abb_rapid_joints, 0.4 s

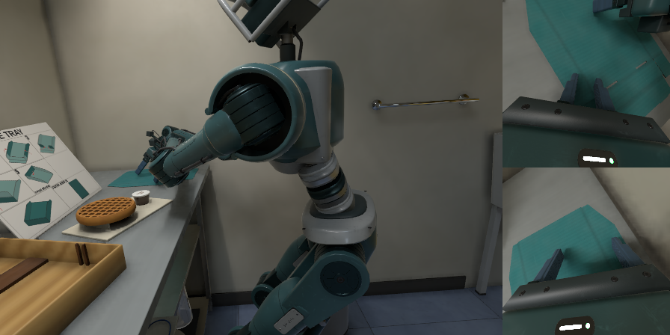R joints 53 3 17 50 7 -63 -22, 738 -308 820, 68 11 -72, 9 -99 -6, 90. L joints 62 -16 -71 54 24 -61 48, 583 -199 818, 61 -30 -73, -40 -92 5, 30. Torso joints 319. Base. Camera -123 761 1147, 31 -91 -26, -95 -31 -6
T_ROB_R: MoveAbsJ [53.4,3.5,17.2,49.9,6.9,-62.6,-21.9], vmax, fine, tool0;
T_ROB_R: g_MoveTo 90.0;
T_ROB_L: MoveAbsJ [61.7,-15.8,-70.7,54.4,23.8,-61.0,48.4], vmax, fine, tool0;
T_ROB_L: g_MoveTo 30.4;
Set_torso [319.0];
Set_base [0.0,0.0,0.0];

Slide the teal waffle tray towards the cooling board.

T_ROB_R: MoveAbsJ [53.2,3.5,17.4,50.2,7.2,-63.0,-22.1], vmax, fine, tool0;
T_ROB_L: MoveAbsJ [61.5,-15.8,-70.6,54.6,24.0,-61.1,48.4], vmax, fine, tool0;
Set_base [-12.1,0.0,0.0];
